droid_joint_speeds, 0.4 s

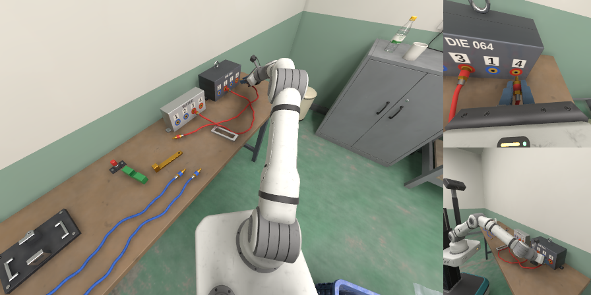R joints 17 55 59 -118 -44 -108, 883 -107 60, 68 44 -58, 67 -69 26, 17. Torso joints 386. Base. Camera -2 140 561, 61 -8 -79, -13 -99 0

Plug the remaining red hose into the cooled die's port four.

[-0.05, 0.10, -0.13, -0.03, 0.02, 0.07, 1.00, 0.000, 0.000, 0.000, 0.000]
